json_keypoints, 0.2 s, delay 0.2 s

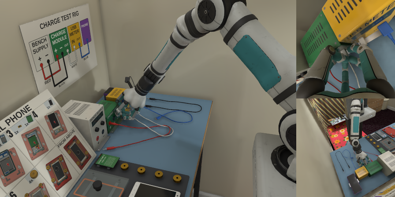R 709 -313 43, 60 10 -80, -80 7 -59, 3, tips 0 1 126, 20 -6 147, 10 10 132, -9 10 132, -20 -6 147. Base. Camera 272 520 647, 30 -81 -50, -94 -33 -4
{"arm": {"points": [637.3, -324.2, 138.3, 718.2, -313.3, 49.6, 699.4, -311.7, 35.7], "thumb": [0.0, 1.2, 126.5], "index": [19.6, -6.5, 146.8], "middle": [9.6, 10.4, 131.8], "ring": [-9.1, 10.3, 132.1], "little": [-19.8, -6.3, 146.5]}, "base": [0.0, 0.0, 0.000]}

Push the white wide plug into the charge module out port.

{"arm": {"points": [644.8, -323.1, 138.3, 724.8, -312.1, 49.0, 708.8, -310.7, 37.1], "thumb": [0.0, 2.9, 125.7], "index": [19.1, -6.6, 146.7], "middle": [4.8, 4.7, 127.8], "ring": [-6.1, 5.9, 130.3], "little": [-19.5, -6.1, 146.4]}}
